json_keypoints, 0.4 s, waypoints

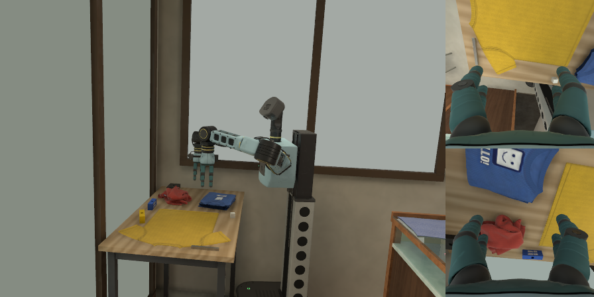R 469 -68 977, 0 0 -100, 0 100 0, 112, tips 19 -66 131, 19 66 131, -19 66 131, -19 -66 131. L 418 303 1046, 0 0 -100, 0 -100 0, 112, tips 19 66 131, 19 -66 131, -19 -66 131, -19 66 131. Base. Camera 408 1853 1450, -4 -99 -16, -100 3 4
{"right": {"points": [469.4, -68.2, 1097.0, 469.3, -134.3, 977.1, 469.3, -2.6, 976.9], "thumb": [18.6, -65.8, 131.2], "index": [18.6, 65.7, 131.2], "middle": [-18.6, 65.7, 131.2], "ring": [-18.6, -65.7, 131.2]}, "left": {"points": [418.0, 303.6, 1165.7, 417.9, 237.6, 1045.8, 417.9, 369.3, 1045.7], "thumb": [18.6, 66.1, 131.0], "index": [18.6, -66.1, 131.0], "middle": [-18.6, -66.1, 131.0], "ring": [-18.6, 66.1, 131.0]}, "base": [0.0, 0.0, 0.000]}

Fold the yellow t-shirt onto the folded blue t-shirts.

{"right": {"points": [466.6, -65.7, 1096.5, 468.4, -121.8, 976.7, 464.6, -10.2, 976.4], "thumb": [18.6, -53.8, 131.2], "index": [18.6, 53.7, 131.2], "middle": [-18.6, 53.7, 131.2], "ring": [-18.6, -53.7, 131.2]}, "left": {"points": [416.4, 304.4, 1165.1, 419.3, 248.0, 1045.2, 413.3, 360.3, 1045.0], "thumb": [18.6, 54.1, 131.0], "index": [18.6, -54.1, 131.0], "middle": [-18.6, -54.1, 131.0], "ring": [-18.6, 54.1, 131.0]}}
